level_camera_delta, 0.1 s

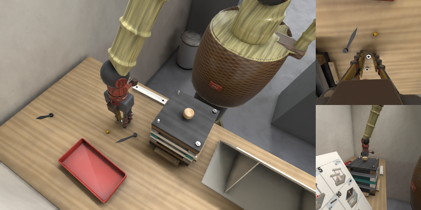R -87 674 363, 0 100 1, -86 0 51, 27. Base. Camera 695, 7 83 55, 100 -8 0

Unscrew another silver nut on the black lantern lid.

R499491499500501500500 B500500500
